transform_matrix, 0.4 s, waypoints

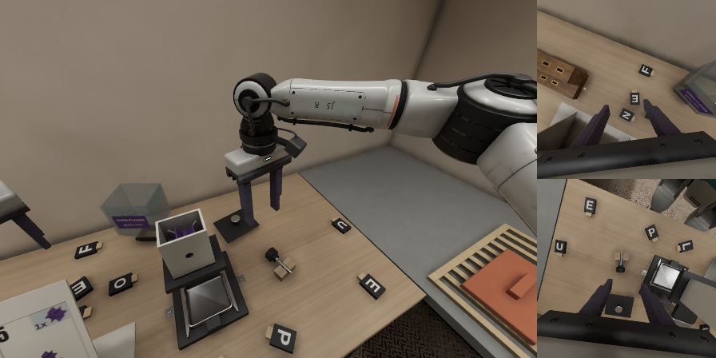R 498 -67 211, -2 -2 -100, -47 88 0, 64. L 474 425 198, 20 22 -96, 74 -67 0, 78. Base. Camera 156 -16 561, 79 -15 -59, -19 -98 0
right matrix: -0.884 -0.468 -0.025 0.498 -0.467 0.884 -0.016 -0.067 0.029 -0.002 -1.000 0.211; gripper: 0.064
left matrix: 0.639 0.743 0.197 0.474 0.709 -0.669 0.221 0.425 0.297 -0.002 -0.955 0.198; gripper: 0.078
base: 0.000 0.000 0.000

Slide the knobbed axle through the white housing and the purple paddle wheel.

right matrix: -0.844 -0.536 -0.030 0.508 -0.535 0.844 -0.022 -0.092 0.037 -0.003 -0.999 0.051
left matrix: 0.639 0.743 0.197 0.474 0.709 -0.669 0.222 0.424 0.297 -0.002 -0.955 0.198
